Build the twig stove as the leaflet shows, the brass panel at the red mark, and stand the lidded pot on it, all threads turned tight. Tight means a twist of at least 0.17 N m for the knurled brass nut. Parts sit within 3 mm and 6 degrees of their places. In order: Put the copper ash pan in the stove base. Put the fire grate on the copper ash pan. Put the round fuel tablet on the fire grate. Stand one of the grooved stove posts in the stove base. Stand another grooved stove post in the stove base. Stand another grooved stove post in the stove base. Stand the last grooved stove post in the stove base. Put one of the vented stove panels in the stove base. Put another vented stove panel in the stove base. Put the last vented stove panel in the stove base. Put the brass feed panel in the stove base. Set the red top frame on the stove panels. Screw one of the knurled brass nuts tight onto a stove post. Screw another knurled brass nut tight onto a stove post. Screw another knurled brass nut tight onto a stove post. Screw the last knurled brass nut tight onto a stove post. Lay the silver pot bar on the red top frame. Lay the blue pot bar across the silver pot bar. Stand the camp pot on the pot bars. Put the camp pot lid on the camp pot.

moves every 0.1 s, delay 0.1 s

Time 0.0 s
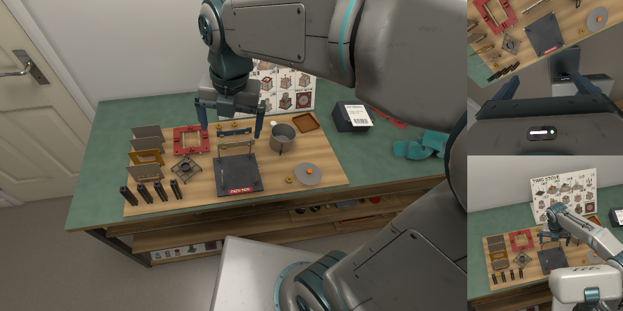C554 R497596338500600501598500480110e538516263

hold
B500500505
B500500517
B500500535
B500500552
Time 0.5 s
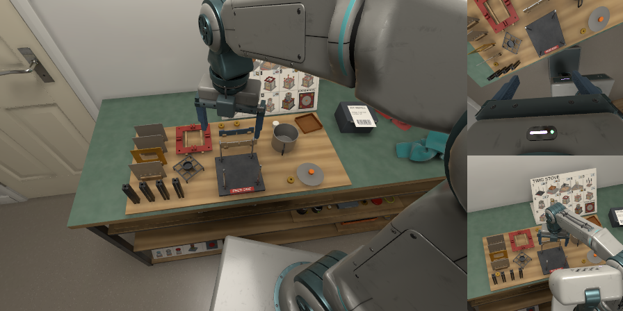C554 R497596338500600500598500480110e538516263

R499500499 B500500564
B500500570
B500500572
B500500569
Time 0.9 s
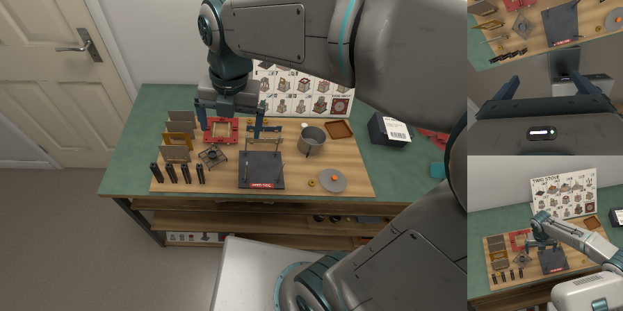C554 R497596338500600501598500480110e539516263

B500500562
B500500550
B500500535
B500500517
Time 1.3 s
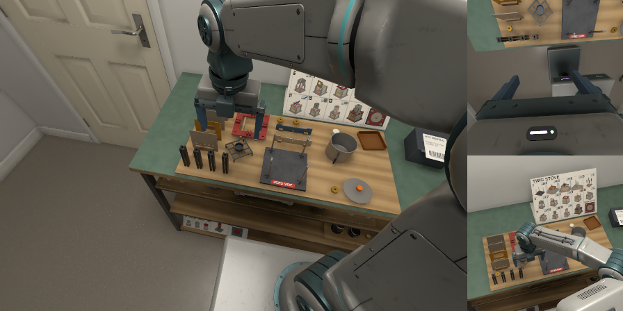C554 R497596338500600501598500480110e539516263

hold
R501500501
hold
hold
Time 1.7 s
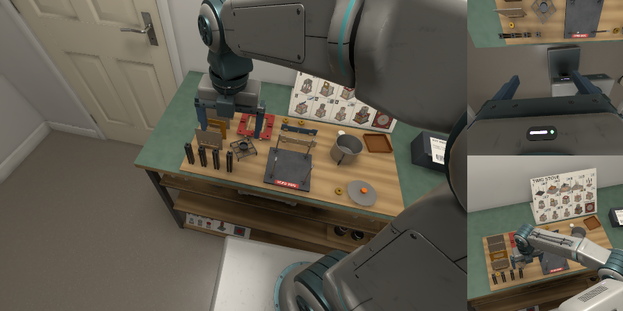C554 R497596338500600501598500480110e538516263

hold
hold
R501500501
R502501506
R506503515
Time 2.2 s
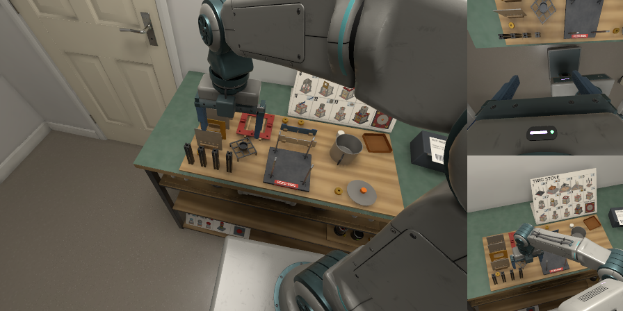C554 R497596338500600501598500480110e538516264

R510505524500499500500
R516507533500498500500
R522509540500498500500
R529513547500498500500
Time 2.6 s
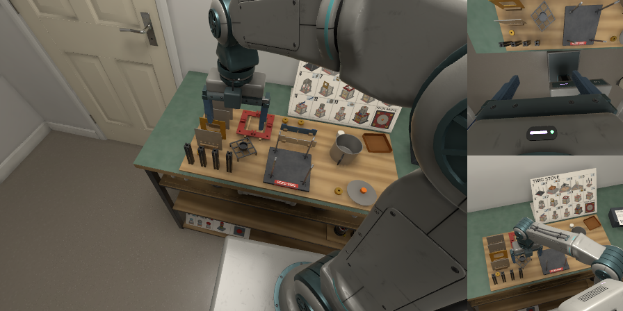C554 R502598349500600500598500482110e535517273

R538517553500498500500e499509541
R548520557500498500500e505512546
R560524558501498500500e510515549
R568528556501497500500e515519549
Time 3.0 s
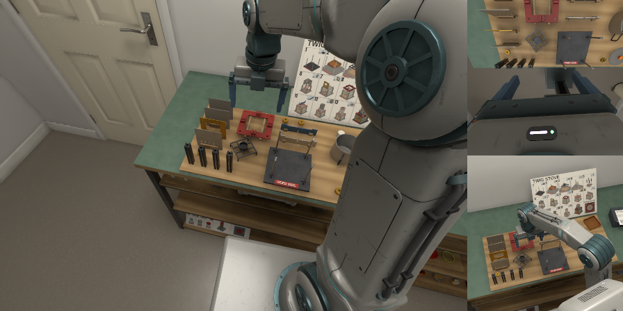C554 R520606372500600500599500484110e536522292

R578532552501497500500e523522550
R588536547501497500500e530526548
R595539538501497500500e537529544
R599542528501497500500e542532539
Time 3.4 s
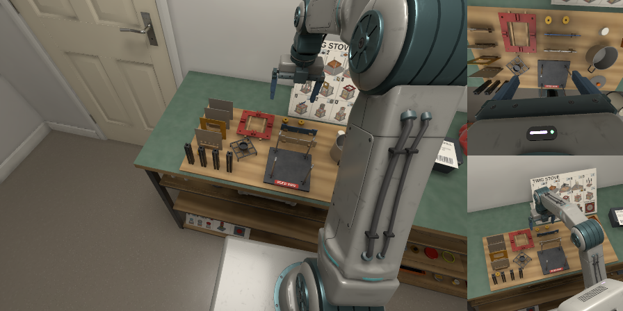C554 R554620392500600500599500489110e548533312

R600543519501497499500e546533532
R599543509
R595543499501498499500
R588541492501497500500
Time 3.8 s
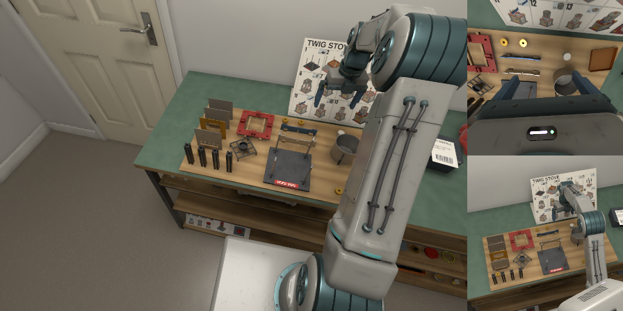C554 R595637399500600500600500492110e568547324

R578537487
R567533484500498499500
R555528484
R543522485501499499500
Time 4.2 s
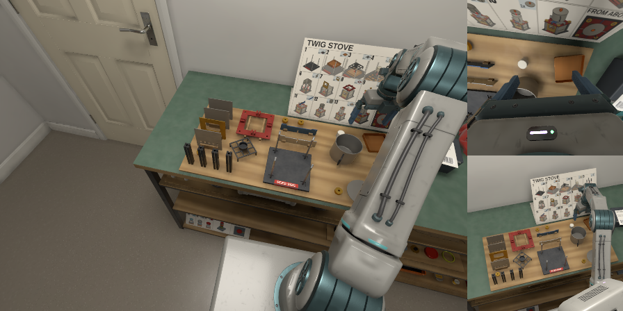C554 R627653393500600500600500496110e585559326

R530516488
R516508493
R505503498
R501500500
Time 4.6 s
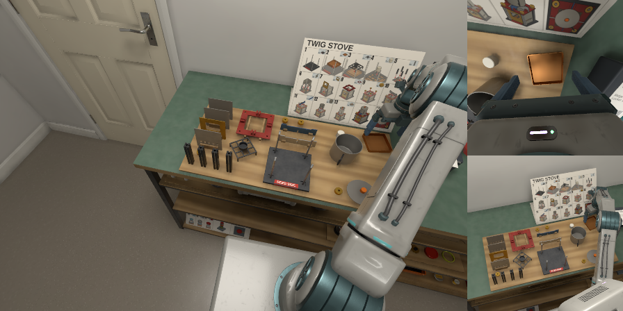C554 R637658389500600501600500496110e590563325

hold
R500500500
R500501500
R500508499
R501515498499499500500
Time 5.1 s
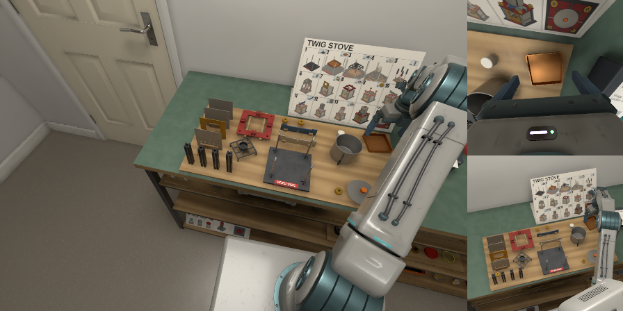C554 R638659389500600501600500496110e590563325

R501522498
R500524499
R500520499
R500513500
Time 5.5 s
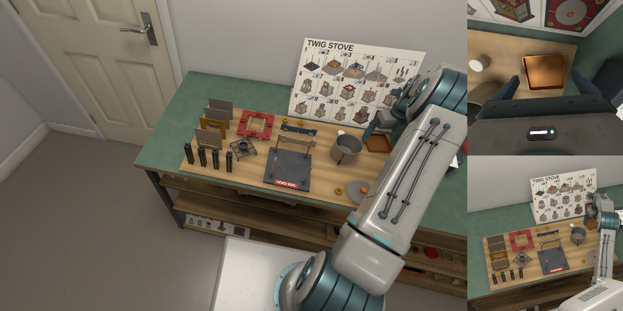C554 R638668388500600500600500497110e591568327

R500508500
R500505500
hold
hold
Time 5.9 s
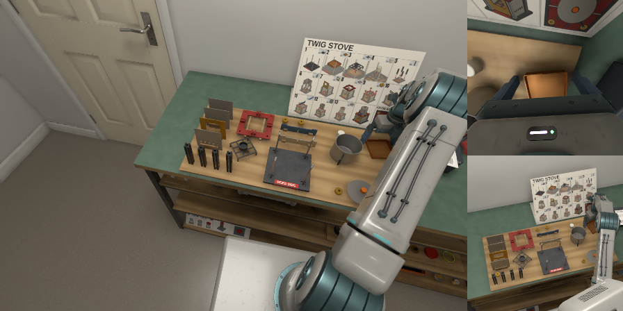C554 R638671388500600500600500497110e592569327

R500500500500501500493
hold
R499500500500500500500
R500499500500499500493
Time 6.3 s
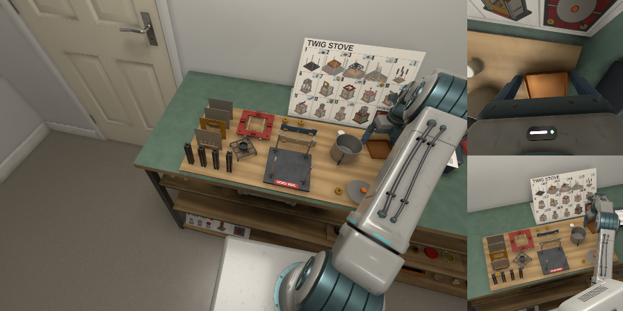C554 R638671388500600500600500496103e592569327

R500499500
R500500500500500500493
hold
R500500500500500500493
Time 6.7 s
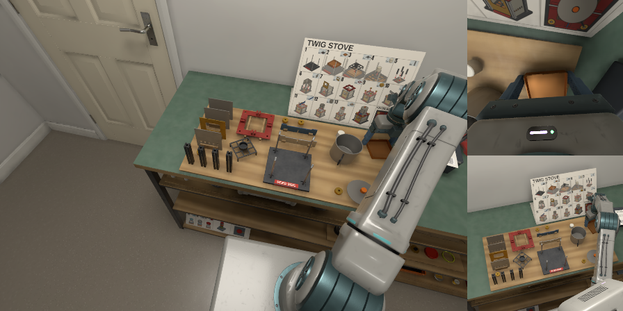C554 R638671388500600500600500497089e592569327

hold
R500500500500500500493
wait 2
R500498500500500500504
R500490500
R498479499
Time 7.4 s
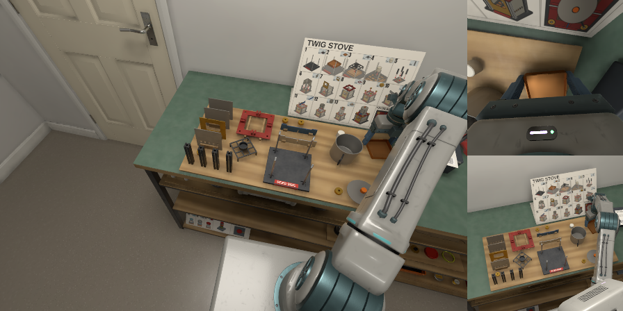C554 R638670388500600500600500497085e592568327

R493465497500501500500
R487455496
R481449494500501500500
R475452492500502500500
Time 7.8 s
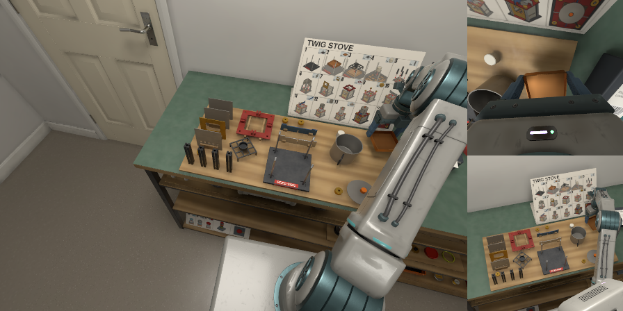C554 R633653386501600500600499496085e586556322

R466460489500503500500
R458469487499503500500
R453477485499503500500
R450482484499503501500
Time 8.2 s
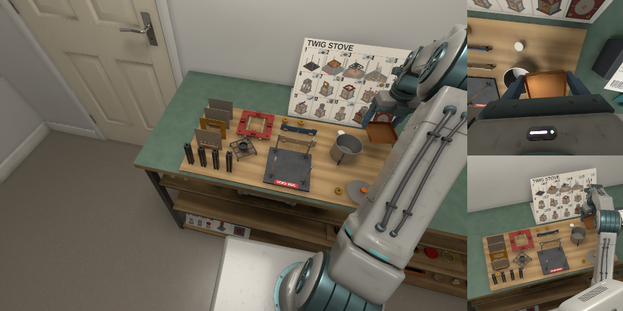C554 R617639381501600500600499491085e574541314

R449484483500503501500
R449484484500503501500
R449485484500504500500
R450486484499504500500
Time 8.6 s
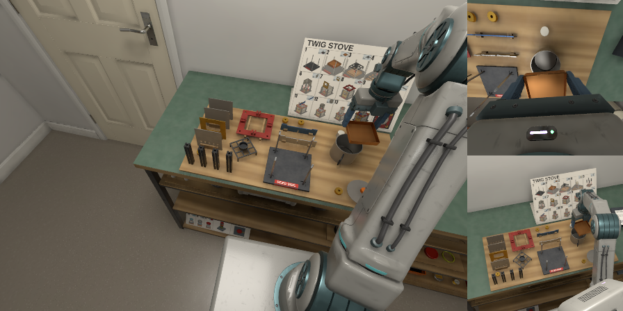C554 R595632375501600501599499486085e562531305

R449488483499503500500
R448490483499503501500
R448494483500504501500
R448498483500504500500
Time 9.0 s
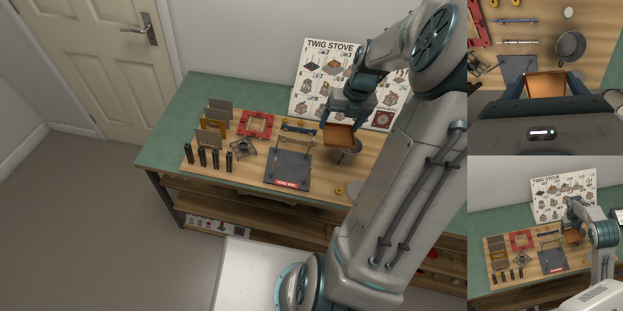C554 R573628368500600500598500481085e552524296

R447500483500503500500
R449504484500503500500
R458516486499503501500
R469530489499502501500
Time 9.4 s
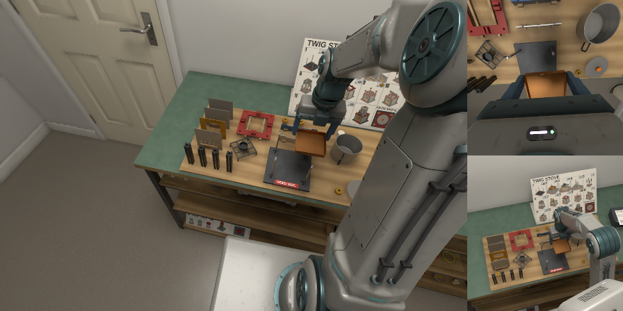C554 R553631362501600501597499477085e546521291

R482543494
R493549497
R499546499
R501538500
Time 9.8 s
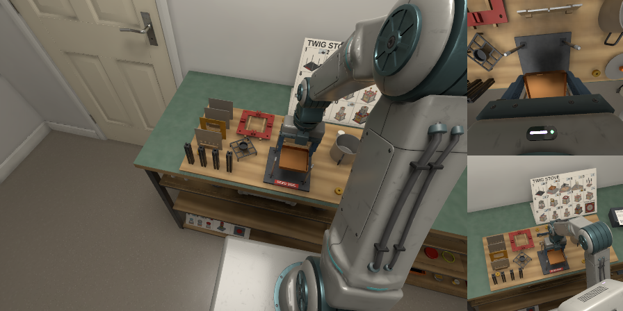C554 R548650360500600500597500476085e545526302

R501527500
R500517500
R500508499
hold
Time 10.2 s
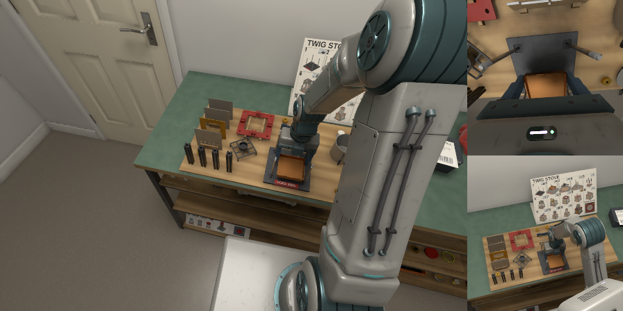C554 R548659360500600500597500476085e546530308

hold
hold
R500507502
R500515503
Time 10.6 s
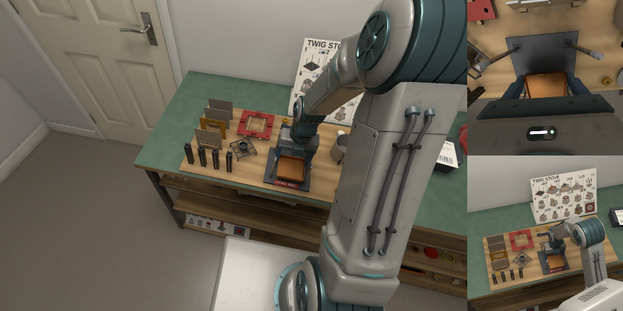C554 R548660360500600500597500476085e546530309

R500519503500501500500
R500518503
R500514502
R500510501500500500513
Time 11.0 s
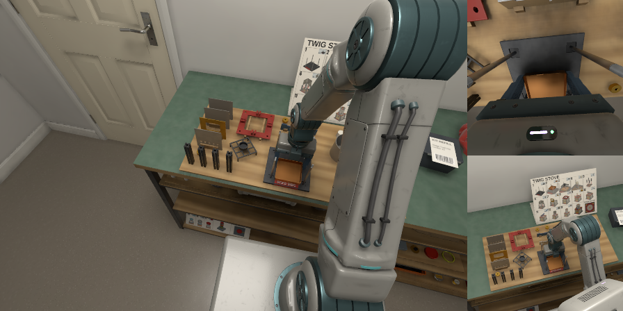C554 R548667361500600500597500475085e546534315

R500504500
hold
hold
R500500499
R499500494
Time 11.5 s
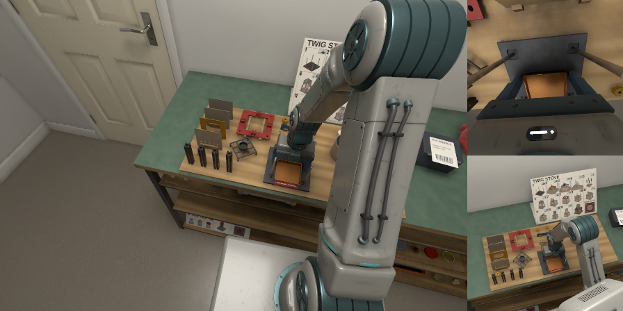C554 R548669361500600500597500475098e546535316

R497500489
R496500487
R497499488
R498499491
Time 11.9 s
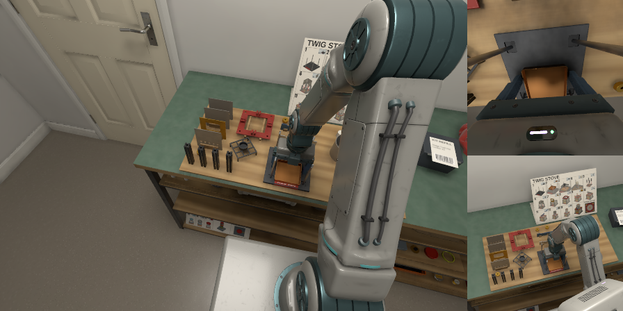C554 R547669357500600500597500475098e545533313

R499500494
hold
hold
R500500500500500500493
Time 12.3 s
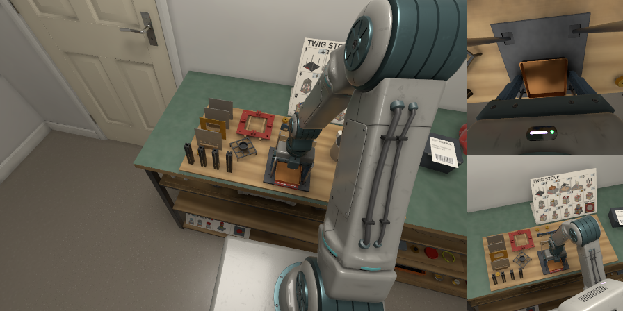C554 R546669355500600500597500475098e545533313

hold
R500500500500500500493
hold
R500499500500500500493
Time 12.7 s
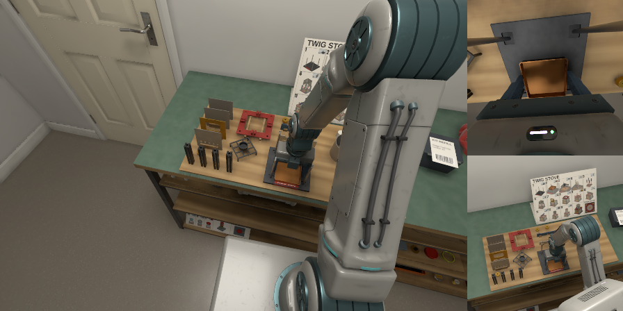C554 R546669355500600500597500475085e545533313

hold
hold
R501498502
R501496506
